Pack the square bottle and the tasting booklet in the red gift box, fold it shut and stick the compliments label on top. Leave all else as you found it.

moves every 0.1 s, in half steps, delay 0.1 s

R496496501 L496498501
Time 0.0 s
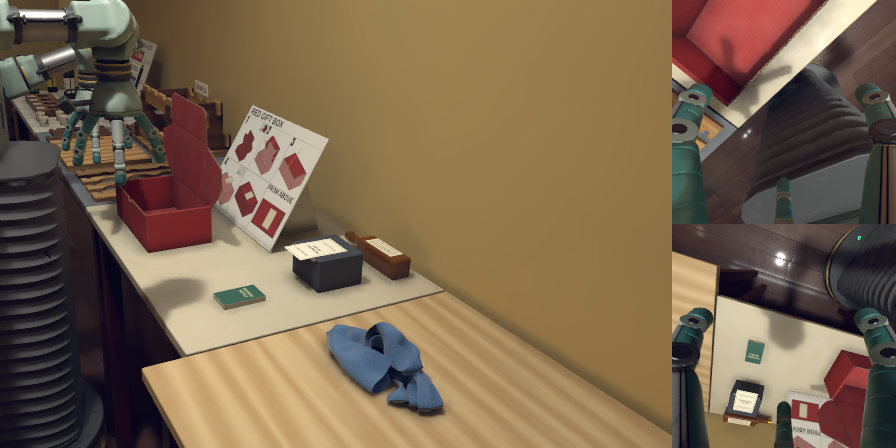C521 R407583534500600500469500595142t500418647i571541647m429541647e345528500 L362605635500600500530500405142t500582647i571459647m429459647e358549705

hold
R497498495500502500500
R495500487502506498500
R495502475502512498500
R493504463504516497500
R492508451504522497500
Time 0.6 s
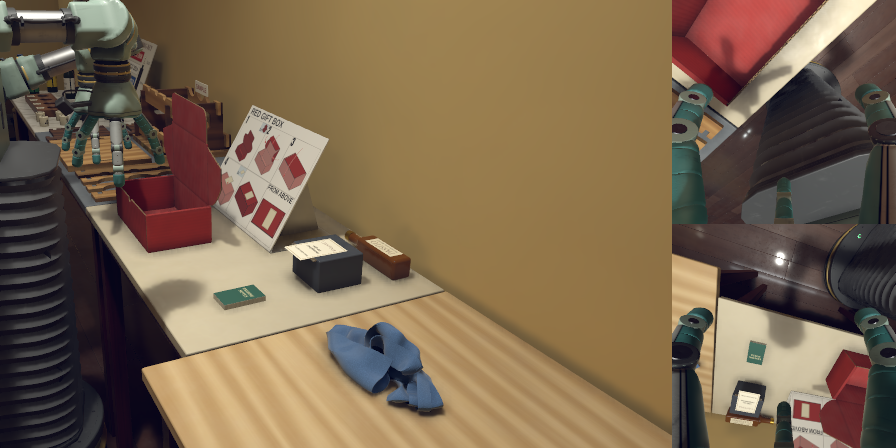C521 R407584532501600501473499596142t500418647i571541647m429541647e344529498 L362605635500600500530500405142t500582647i571459647m429459647e358549705

R491514443505526497500
R489522433507530496500 L498498502
R488530429510534498500
R487538425512536500500e472566455
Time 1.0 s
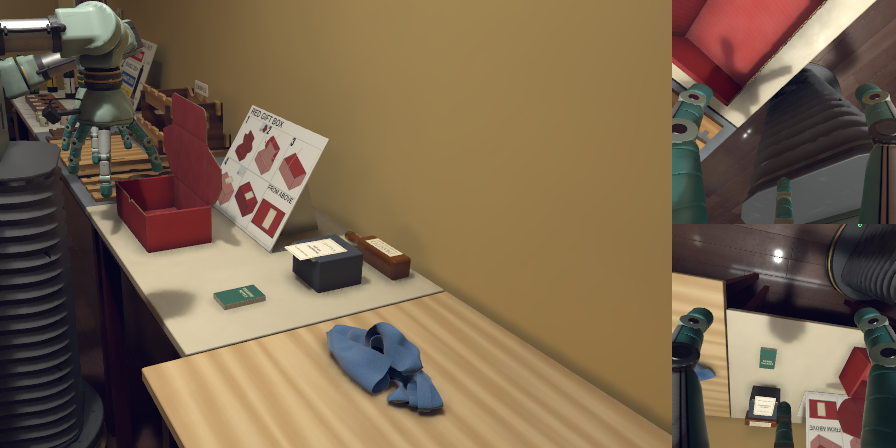C521 R406586523502600504486496599142t500418647i571541647m429541647e339535492 L362605635500600500530500405142t500582647i571459647m429459647e358549705

R487548427513538502500e477576456
R488560431513538502500e483586456
R490570441513538504500e488592460
R494580452513538505500e495598464
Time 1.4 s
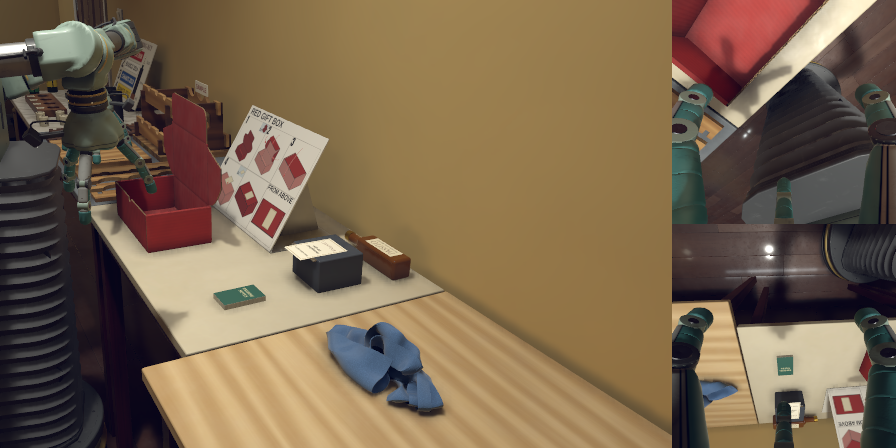C521 R405594512504599511505489599142t500418647i571541647m429541647e335548485 L362605635500600500530500405142t500582647i571459647m429459647e358549705

R499586465514536509500e509602472
R508592480514532509500e522608479
R516594497513528512500e532606487
R525592513511524512500e546602497
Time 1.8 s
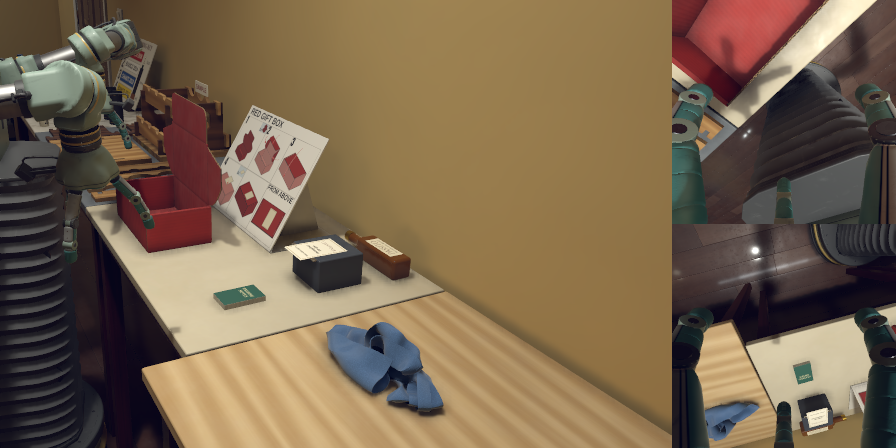C521 R405607506502598518524482595142t500418647i571541647m429541647e337563481 L362605635500600500530500405142t500582647i571459647m429459647e358549705

R533588530509522513500e556594505
R541580543504518511500e566590515
R548570556502514510500e576582523
R551558563498510511500e582570532 Le502498498
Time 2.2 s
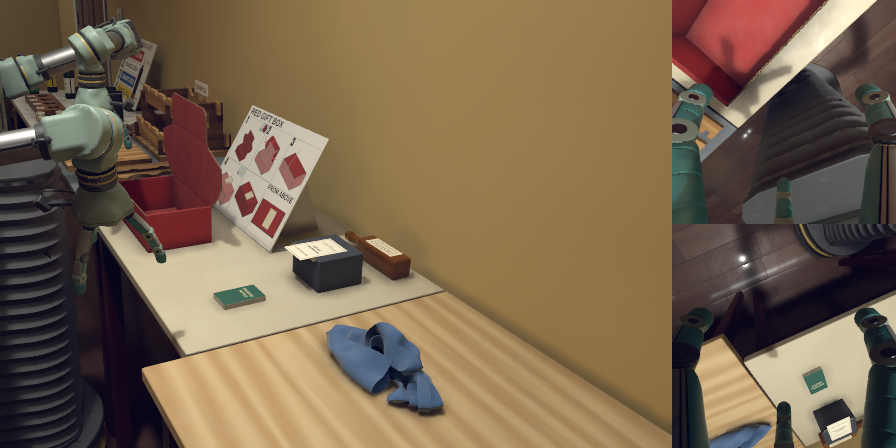C521 R411621510498597522536480591142t500418647i571541647m429541647e345576482 L362605635500600500530500405142t500582647i571459647m429459647e358549705

R555546571496508509500e587554538
R558532574491506506500e591538545
R562518577488506502500e594524550
R560504574486504501500e588508552
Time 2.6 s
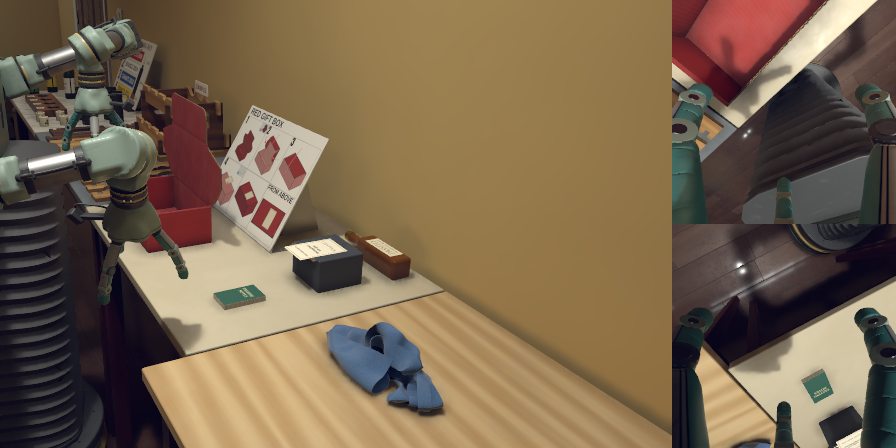C521 R419629520495598521541483590142t500418647i571541647m429541647e357584488 L362605635500600500530500405142t500582647i571459647m429459647e358549705

R557494568484504499500e580498551
R553486563483502497500e576490552
R548480556481502496500e567488550
R545476550482502493500e558484545
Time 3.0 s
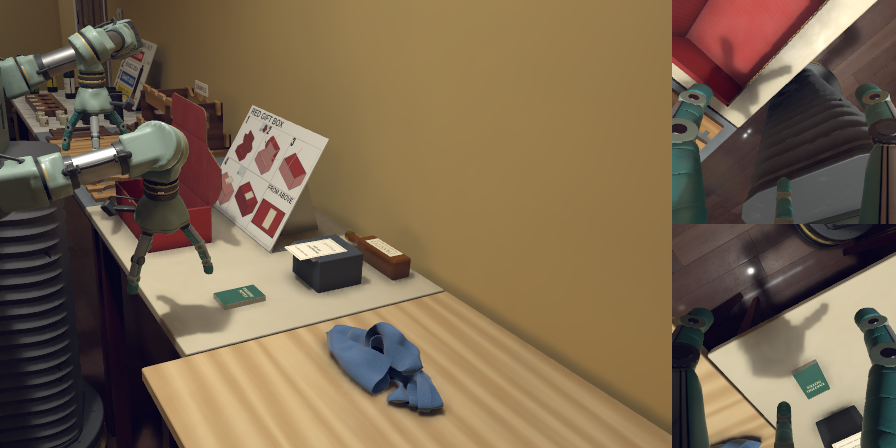C521 R428629530495599513543491590142t500418647i571541647m429541647e368583496 L362605635500600500530500405142t500582647i571459647m429459647e358548705

R537474543482502493500e551478541
R531472534484502493500
R526474527487502495500
R518478521491502496500
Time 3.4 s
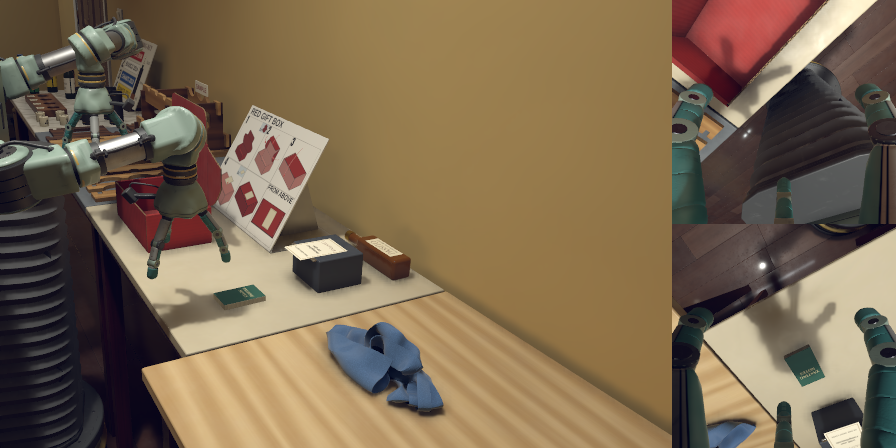C521 R434625536498600504543497590142t500418647i571541647m429541647e375580501 L362605635500600500530500405142t500582647i571459647m429459647e358548705

R513482516493502497500
hold
hold
hold
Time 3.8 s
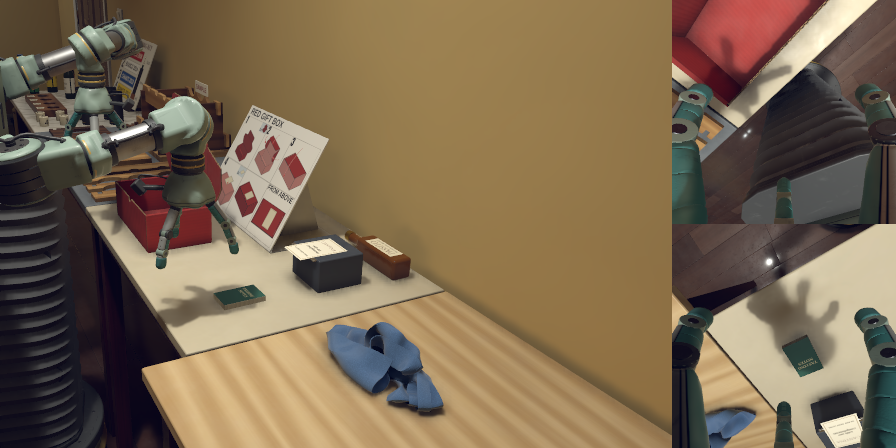C521 R437623538500600500544500590142t500418647i571541647m429541647e377578503 L362605635500600500530500405142t500582647i571459647m429459647e358548705

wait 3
R496496503
R495494503
hold
hold
